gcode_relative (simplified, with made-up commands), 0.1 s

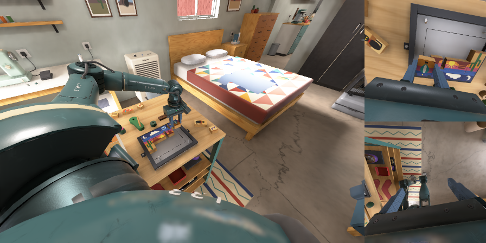R 356 -216 319, 0 0 -100, 0 -100 0, 110. L 443 386 95, -1 -1 -100, -94 33 1, 39. Base. Head 39 44. Camera 93 52 569, 56 46 -69, 64 -77 0

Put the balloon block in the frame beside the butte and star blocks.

T2 G91 G1 X1.8 Y1.5 Z-4.4 A0.0 B0.1 C1.0 S29.6
